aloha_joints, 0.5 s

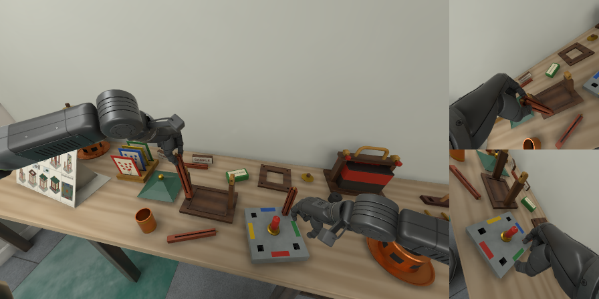R joints 77 61 -93 125 55 -50 36, 400 -163 148, 0 0 -100, 79 61 0, 27, tips 14 18 124, 15 77 125, 6 44 74, -10 40 66, -21 39 60. L joints 99 66 -83 124 71 -76 62, 440 236 326, 2 -9 -100, -100 0 -2, 6, tips 16 -32 124, 17 -61 126, 7 -45 63, -10 -42 56, -22 -42 51. Torso joints 353. Base. Camera 80 17 659, 78 16 -61, 20 -98 0
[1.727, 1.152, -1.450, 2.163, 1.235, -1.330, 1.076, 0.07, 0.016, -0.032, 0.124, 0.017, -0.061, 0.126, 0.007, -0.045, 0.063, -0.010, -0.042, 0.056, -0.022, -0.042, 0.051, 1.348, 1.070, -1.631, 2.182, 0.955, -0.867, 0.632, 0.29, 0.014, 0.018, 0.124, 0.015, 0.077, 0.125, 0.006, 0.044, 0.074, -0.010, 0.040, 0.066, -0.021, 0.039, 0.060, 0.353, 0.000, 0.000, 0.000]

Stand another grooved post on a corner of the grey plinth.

[1.652, 0.687, -1.543, 2.090, 0.983, -1.530, 1.525, 0.00, 0.017, -0.045, 0.120, 0.018, -0.046, 0.121, 0.007, -0.045, 0.063, -0.010, -0.042, 0.057, -0.022, -0.042, 0.050, 1.348, 1.077, -1.652, 2.188, 0.921, -0.860, 0.678, 0.29, 0.015, 0.018, 0.124, 0.015, 0.076, 0.125, 0.006, 0.044, 0.074, -0.010, 0.040, 0.066, -0.021, 0.039, 0.060, 0.353, 0.000, 0.000, 0.000]
